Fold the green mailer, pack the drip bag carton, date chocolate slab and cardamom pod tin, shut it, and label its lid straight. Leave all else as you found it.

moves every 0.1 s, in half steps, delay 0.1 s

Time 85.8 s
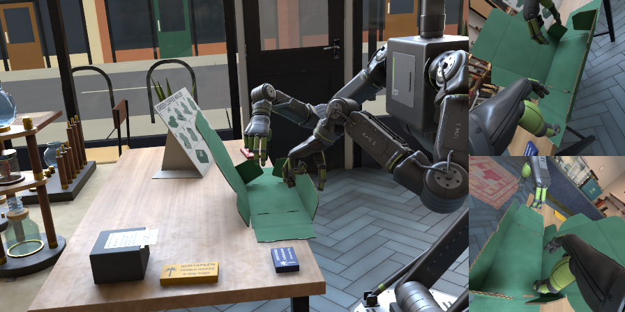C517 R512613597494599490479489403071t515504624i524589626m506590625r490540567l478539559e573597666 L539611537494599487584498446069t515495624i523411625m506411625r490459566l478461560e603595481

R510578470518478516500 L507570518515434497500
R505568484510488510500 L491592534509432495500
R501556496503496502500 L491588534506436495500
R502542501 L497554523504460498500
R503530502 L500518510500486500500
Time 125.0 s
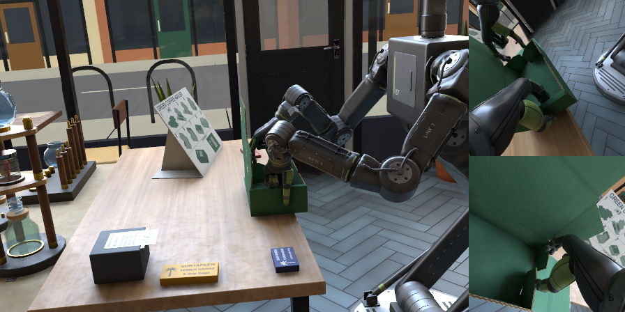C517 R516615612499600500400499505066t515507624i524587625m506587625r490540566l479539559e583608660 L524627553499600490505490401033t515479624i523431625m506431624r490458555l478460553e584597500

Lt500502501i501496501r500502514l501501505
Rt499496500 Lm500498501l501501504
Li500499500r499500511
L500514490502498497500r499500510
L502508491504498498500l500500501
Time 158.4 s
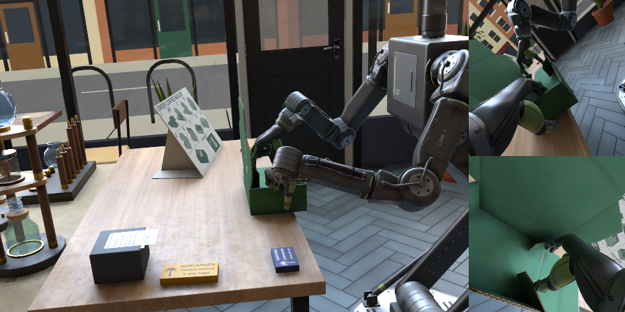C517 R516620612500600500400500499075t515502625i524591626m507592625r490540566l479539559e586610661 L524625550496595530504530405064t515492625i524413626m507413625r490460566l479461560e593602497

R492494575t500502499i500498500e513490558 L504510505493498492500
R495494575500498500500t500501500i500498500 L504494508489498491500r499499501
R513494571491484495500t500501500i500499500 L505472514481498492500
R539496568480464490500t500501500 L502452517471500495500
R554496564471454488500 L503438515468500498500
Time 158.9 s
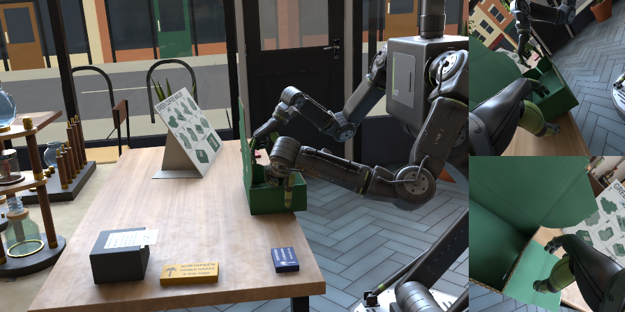C517 R519620631504600493401503486071t515504625i524589625m507589625r490540566l479539559e594608679 L524620552500599517506517402069t515495625i524411626m507411625r490459567l479461560e589599497

R556496561470452487500 L504436518470500500500r500500499
R555496560470452487500 L501450544474498505500
R552498560470452487500 L498466577476498512500
R550500559470452487500e531484534 L498472594478498516500
R550502559470454490500e523488523 L497476596479496517500
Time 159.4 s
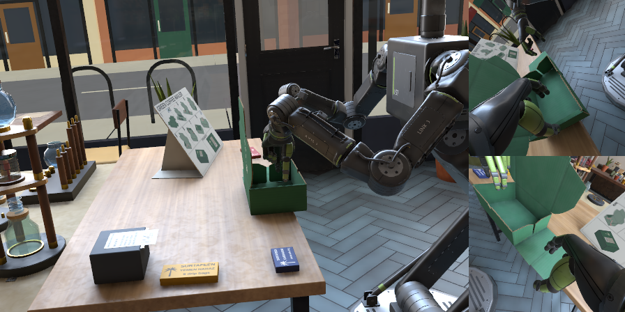C517 R534619647524593472418504443070t515504624i524589625m507589625r490540566l479539559e607602696 L524608566493599492508493401069t515495625i524411626m507411625r490460566l479461560e577592505

R541518555470470510500e551508509 L485516562493494512500
R528538549472492536500e588532487 L471564518509490507500
R521554544471504551500 L465594490518488503500
R520556546473508555500 L462598483520488503500
R519560550473510555500 L473584489513492503500
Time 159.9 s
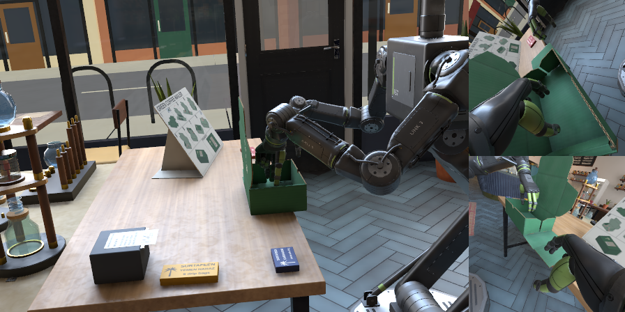C517 R540629660498586450430463439070t515504624i524589625m507589625r490540566l479539559e628610690 L516624574488599496517498401069t515495625i524411626m507411625r490460566l479461560e580598510

R519562550473510555500 L489564494506498502500
R519562547473510555500 L500544497
R517562543474508553500 L502532497
R505560514480498545500 L502522494
R489556479487488536500 Li499498500
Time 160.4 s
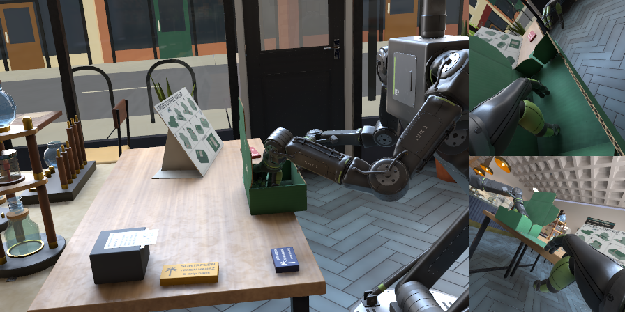C517 R543644670458560432455421459070t515504624i524589625m507589625r490540566l479539559e631618676 L514633574486599499518502402069t514496625i524412626m507411625r490460566l479461560e582601511

R479554458492482529500 Lt501500500
R479552458492482527500 Li500497500
R486534472497488518500
hold
Li500496500
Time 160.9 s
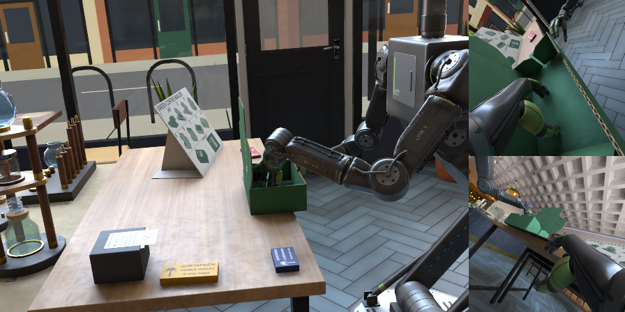C517 R539654663455547424476411460070t515504624i524589625m507589625r490540566l479539559e615618674 L514633574486599499518502402069t515496624i524412625m507411625r490460566l479461560e582601511

Lt501499500
hold
Li500496500
Lt502500500i500495499
R500498497
Lt502500500
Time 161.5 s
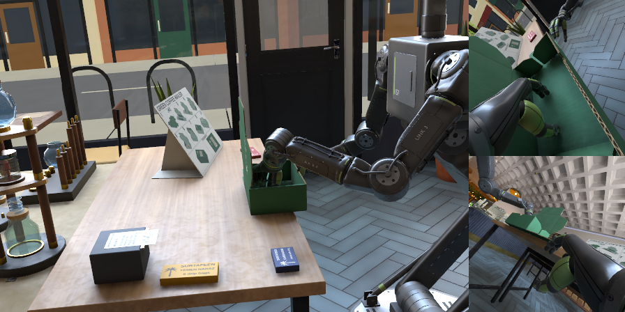C517 R539654663455547424476412459070t515504624i524589625m507589625r490540566l479539559e615618674 L514633574486599499518501402070t515496624i524411625m507411625r490460566l479461560e582601511

Li500496500
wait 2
R490498480 L498520499499498489500
R481498460 L496520502500498477500t502500501
R476498453 L496520505501500473500i500496501
R479492458 L495520506500500474500
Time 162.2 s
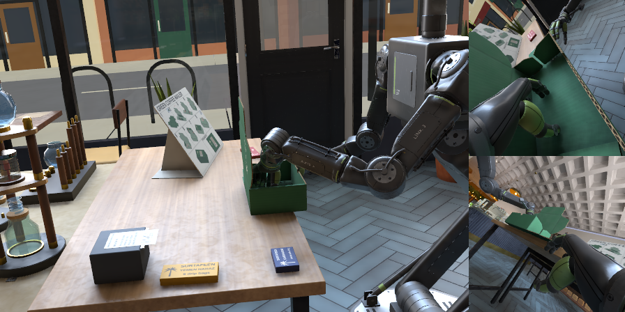C517 R537654657455547424476412459070t515504624i524589625m507589625r490540566l479539559e615619670 L514633574496600500518501402071t515497624i524411625m507411625r490460566l479461560e578598514

R487456475499500502500 L497520508500500474500t501497501
R493418492500498500500 L499520507497498475500m499497501
R488400499505492496500m499500500 L502520504496498482500t500495501i500500499m499498502l500500499
R481404495511486493500 Lt500487500i500507500m500500502r500500498l500499498
R476422489513482493500m499501500 L504520498t500479499i499512500m500504501r500500497l501500497
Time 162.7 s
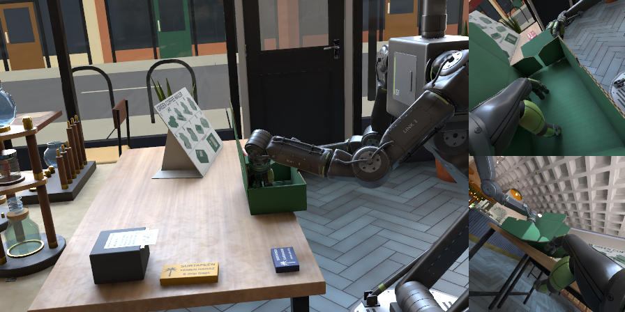C517 R533637652459550424477413456070t515504624i524589625m507589625r490540566l479539559e619620670 L513633576512599502519499402070t516497625i524409626m506417623r490460566l479461560e574595519

R478438483512482494500 Lt500475498i499512500m500506501l501500497
R480444480511482496500 Lt500481499i499507500m500503502r500500497l501500497
R480442474511480496500 Lt500492500i500501500m501500502r500500497
R473434459516470495500m500502500 Lt500503500i500497500m501497502l500500498
R470426441522460494500 Lt499508500i500495500m501495502r500500497l500500498
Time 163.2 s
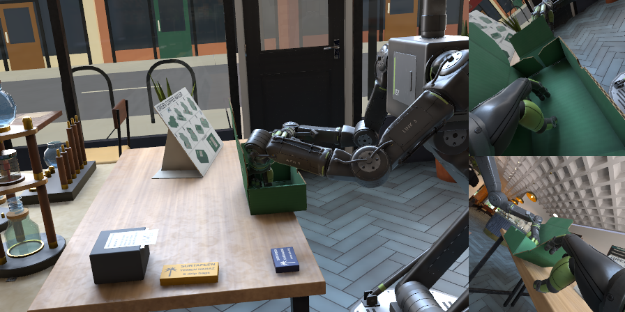C517 R529620647477561424482421442070t515504624i524589625m506589625r490540566l479539559e608615676 L513633577512599501519499402045t516480624i523420626m506419623r490460561l479461555e574595519

R470434428525458497500 Lt499510500i500495500l500499498
R472448425524462498500 Lt499510501i501495500m501494502r500499498
R478464427521470499500 Lt499510501m500493502r500498500l500499500
R482476435518480499500 Li500497500r500499501l500500501
R491488460510490500500 Lt500510500i500498500r500500502l500500502
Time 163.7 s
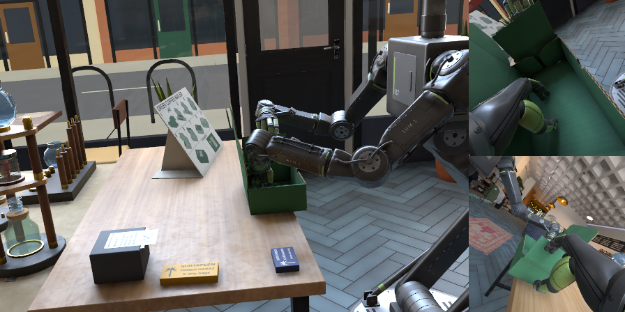C517 R523607629502577436503436423070t515504624i524589625m506590625r490540566l479539559e586605674 L513633577512599501519499402052t515483624i524413626m506419623r490459559l479460553e574595519

L505522494498502493500m501492502r500501503l500501503
Rm501500500 Lt500510500
Lr500500502
R498500496 Lt499507500r500500502l501500501
R494500478504500501500m500499500 Ll501500501
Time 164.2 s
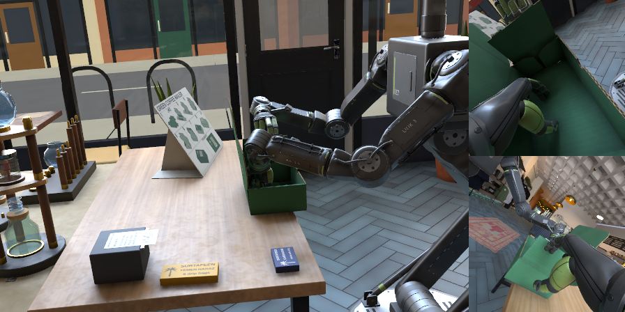C517 R522606626504578438505438422070t515504624i524589625m507590625r490540566l479539559e585605674 L513633577512599501518499402056t516487624i524412626m506419623r490460563l478460556e574595519

R488502460509500502500 Lt499508500
R487508452512500501500 Ll500500501
R487516455513500500500
R489526461514500501500
R490532470514500501500m500501500
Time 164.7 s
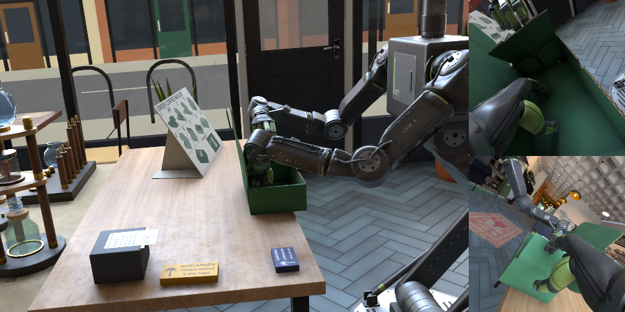C517 R519609617504584445506445416069t515504624i524589625m507589625r490540566l479539559e582605669 L513633577512599501518499402058t515489624i524412626m506419623r490459564l479460558e574595519

R493536479519500502500
R497536490522502502500m499501500 L505520494
R504532498522502502500 Lr500500501
R510530503520500500500m499498500
R512526507522500502500
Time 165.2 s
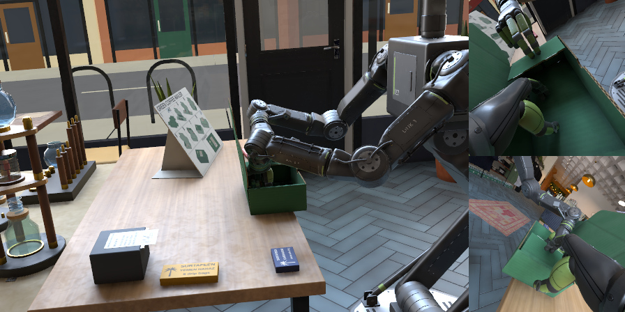C517 R519618614502592461506461408072t515505624i523590625m506592625r490540566l479539559e582605669 L513633577512599501518499402060t515491624i524412626m506419623r490460565l479460558e574595519

R513524510524500501500m500496500
R511520511524500501500
R510516513523500500500i501498501
R507510511m501496501
R504504505506498499500i501497501
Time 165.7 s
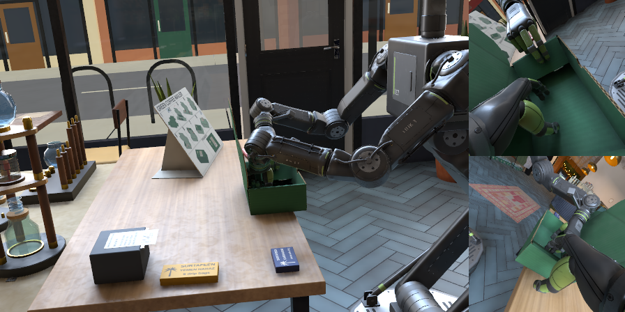C517 R521624617501598479506479402072t515505624i524591625m505591625r490540566l479539559e583604672 L513633577512599501518499402061t515492624i524412626m506419623r490460565l479460558e574595519

Ri500496500m501495500
hold
hold
R502500501m501496500
R501498493t500505500i500499500m501499500 L505520494496500499500
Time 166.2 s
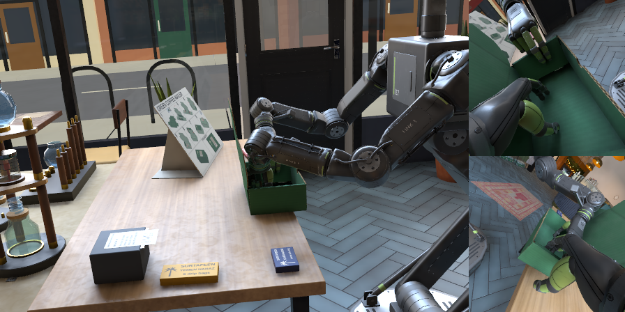C517 R521624618501598480506480402070t515505624i524590625m506590625r490540566l479539559e582604672 L513633577512599501518499402062t515492624i524411626m506419623r490460565l479460558e574595519

R498496470i500501500m501500500 L509522495497500513500
R496494459i500501500m500501500 L512522494496500525500
R496494472t500504500 L512522494496500532500
R497500490506500502500t500504500 L511524493496500528500
R500510497519500502500t500504500 L508524493496500515500
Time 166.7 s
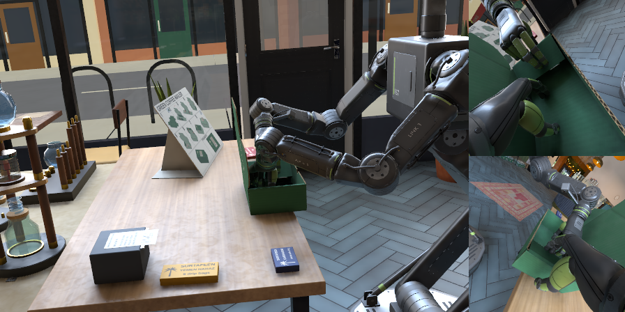C517 R521623612501598481506481402065t515510624i524590625m507590625r490540566l479539559e580604668 L513633577490600500518501402067t515494624i524412625m507412625r490460565l479460558e580600514

R500512497522500502500t500504500 Li500499500
R498508499514500501500t499503500 L502524494498500499500
R500506500514500501500t499503500
R500506500530500500500t500498500
R500508497544500501500t500505499i500496500m500496500
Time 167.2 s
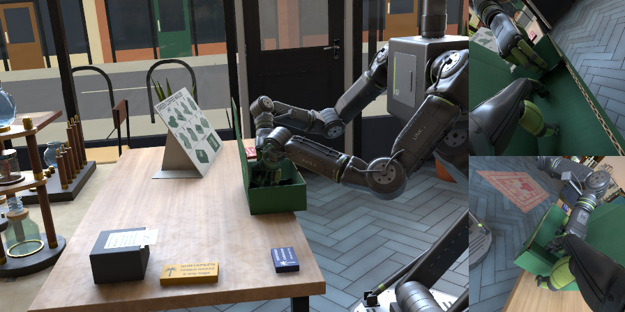C517 R521625612499600498507498400060t515515624i524590625m506590625r490540565l479539559e577601668 L514633577486599499518502402067t515494624i524412625m507411625r490460565l479460558e581601513

R500510497543502503500r500500499l500500499 L502524491
R500508497534502501500t500506499i500496500m500496500l500500498
R500506497524500501500t500505500i500496500m500496500r500501498
R500506500520500500500t500504500i500496500m500496500
R499506502517500501500t500504500i500496500m500496500
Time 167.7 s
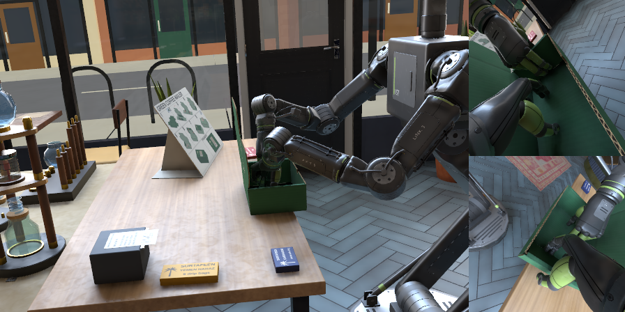C517 R521627613498595530506530405050t515521624i524585625m506585625r490540564l479539558e571597664 L513633577486599499518502402067t515494624i524412625m507411625r490460565l479460558e581601513

R498502503513500500500t500504500i500496500m500496500
R499500504m500496500
R501500506t500503500i500496500m500496500
R501500506t500503500m500495500
R499500504i500496500
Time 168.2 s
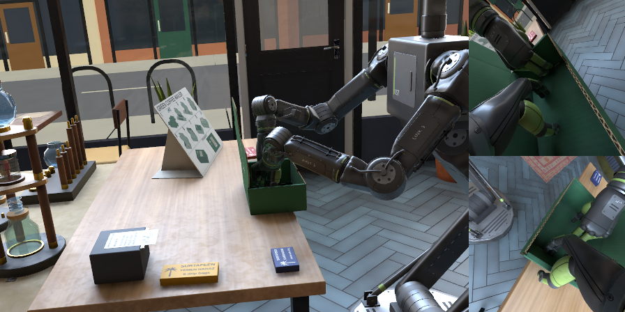C517 R521628614498593537506537407042t515526624i524582625m506582625r490541564l479539558e571596663 L513633577486599499518501402067t515494624i524412625m507411625r490460565l479460558e581601513

Rt500503500i500496500m500495500
Ri500496500m500495499
Rt500503499i500496500
Ri500496499m500495499
Rt500502499
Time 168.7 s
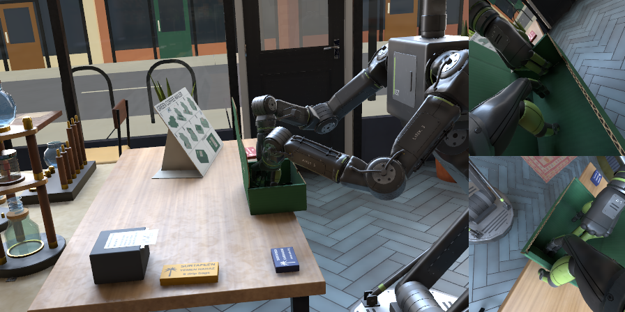C517 R521628614498593537506537407034t515530623i524579625m507579625r490541564l479539558e571596663 L513633577486599499518501402067t515494624i524412625m507411625r490460565l479460558e581601513

Rt500501500i499496500
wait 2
Rt500501500m500496500
R499500502502500501500i500497500
Rt500501500
Rt500501500
R499498504
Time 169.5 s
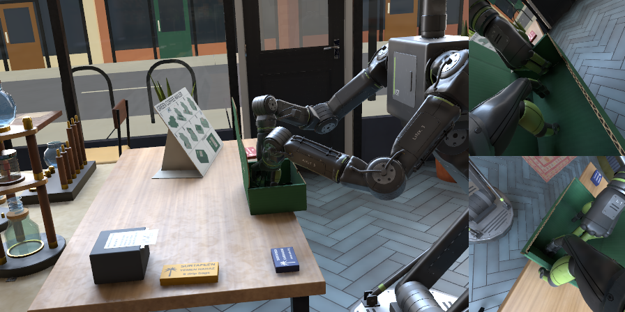C517 R521627614497593537506537407031t516531623i524577626m507577625r490541564l479539558e571596663 L513633577486599499518501402067t515493624i524412625m507411625r490460565l479460558e581601513

R499496504
R500494503500500500500i500497499
R499492502498500499500
R498492503497500500500t500502500i500496499m500495499
R499492502
hold
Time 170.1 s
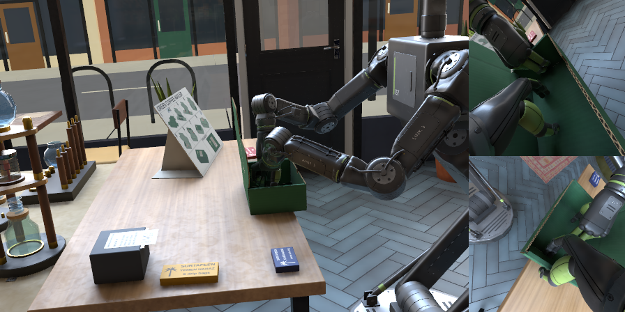C517 R520626614497593536506536407028t516533623i524575625m507576625r490541564l479539558e570596664 L513633577486599499518501402067t515494624i524412625m507411625r490460565l479460558e581601513

Ri500497500
Rm499496499
hold
Rt500502500i499497500
R499498502m500496499
hold
Rt500502499i500496499
Rm500495499
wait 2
R500506500503500500500 L503528492
R500512500506500499500 L503530492
R500514503508500499500t500503499m500497500 L502532491
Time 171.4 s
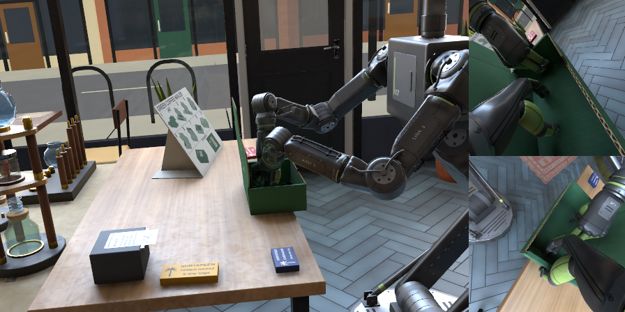C517 R520626614497593536506536407026t516533623i524573625m506574625r490541564l479539558e570596664 L513633577486599499518502402067t515494624i524412625m507411625r490460565l479460558e581601513

R499516507513500500500t500506499i500498500r500500499l500500499
R500516510516500499500
R497516513518502499500m500496500 L501532493
R498516516518502499500
R498516519516500499500t500505499e494490508
